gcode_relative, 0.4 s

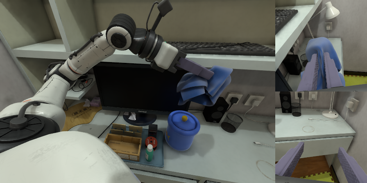R 418 -392 225, 84 34 -42, 37 -93 0, 81. L 475 175 479, 72 -55 -41, -59 -80 4, 15. Base. Head 50 34. Camera 127 68 618, 53 64 -56, 77 -64 0

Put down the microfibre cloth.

T2 G91 G1 X53.1 Y-57.0 Z-86.0 A3.2 B4.5 C7.2 S9.3
